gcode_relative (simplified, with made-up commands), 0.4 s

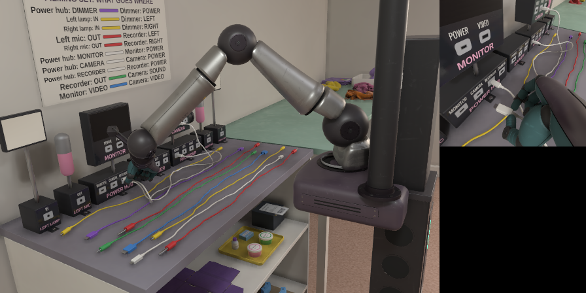R 645 225 75, 53 13 -84, 24 -97 0, 2, tips 18 34 107, 18 57 108, 7 45 62, -10 43 56, -22 42 51. Base. Camera -195 988 519, 53 -80 -30, -84 -54 -5

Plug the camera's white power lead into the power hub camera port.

G91 G1 X39.0 Y-9.5 Z-28.9 A0.0 B1.6 C-8.5 S0.0
M100 (thumb) 1.0 3.4 -1.9
M100 (index) 0.7 -2.5 -1.5
M100 (middle) 0.0 0.0 1.1
